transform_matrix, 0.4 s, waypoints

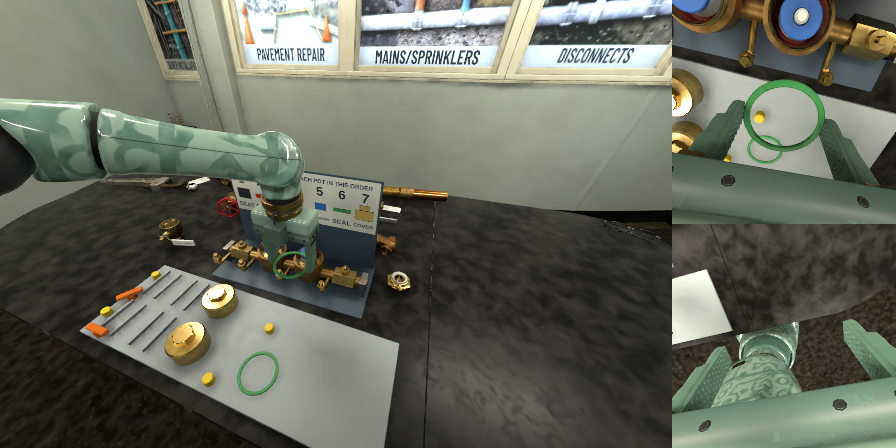R 339 -285 408, 0 -1 -100, -25 -97 0, 110. L 552 133 155, -1 1 -100, -22 -98 -1, 74. Base. Head 6 36. Camera 216 9 500, 80 8 -59, 10 -100 0
right matrix: 0.967 -0.253 0.003 0.339 -0.253 -0.967 -0.005 -0.285 0.004 0.004 -1.000 0.408; gripper: 0.110
left matrix: 0.976 -0.219 -0.012 0.552 -0.219 -0.976 0.008 0.133 -0.013 -0.005 -1.000 0.155; gripper: 0.074
base: 0.000 0.000 0.000
head: 0.099 0.628

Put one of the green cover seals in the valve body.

left matrix: 0.976 -0.218 -0.004 0.657 -0.218 -0.976 0.012 0.216 -0.006 -0.011 -1.000 0.143; gripper: 0.063
